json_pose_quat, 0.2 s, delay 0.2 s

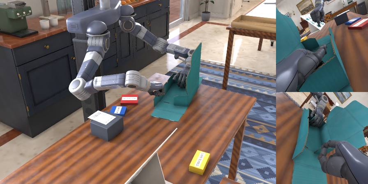R 455 -325 850, 23 18 -96, 38 89 26, 0, tips 33 78 94, 29 110 121, 5 40 64, -10 38 59, -22 37 54. L 502 7 770, -18 -41 -89, -10 91 -40, 0, tips 60 -93 84, 23 -58 116, 5 -61 121, -12 -57 115, -31 -56 103. Base. Camera 820 -1570 1596, -31 82 -48, 94 34 -3
{"right": {"position": [0.455, -0.325, 0.850], "rotation": [0.096, 0.210, 0.966, 0.114], "gripper": 0.000, "thumb": [0.033, 0.078, 0.094], "index": [0.029, 0.110, 0.121], "middle": [0.005, 0.040, 0.064], "ring": [-0.010, 0.038, 0.059], "little": [-0.022, 0.037, 0.054]}, "left": {"position": [0.502, 0.007, 0.770], "rotation": [0.101, 0.032, -0.972, 0.208], "gripper": 0.000, "thumb": [0.060, -0.093, 0.084], "index": [0.023, -0.058, 0.116], "middle": [0.005, -0.061, 0.121], "ring": [-0.012, -0.057, 0.115], "little": [-0.031, -0.056, 0.103]}, "base": [0.000, 0.000, 0.000]}

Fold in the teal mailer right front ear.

{"right": {"position": [0.381, -0.320, 0.817], "rotation": [0.081, 0.216, 0.966, 0.120], "thumb": [0.034, 0.078, 0.095]}, "left": {"position": [0.499, 0.008, 0.754], "rotation": [0.113, 0.034, -0.973, 0.198], "middle": [0.005, -0.060, 0.123], "ring": [-0.012, -0.056, 0.117], "little": [-0.032, -0.056, 0.103]}}
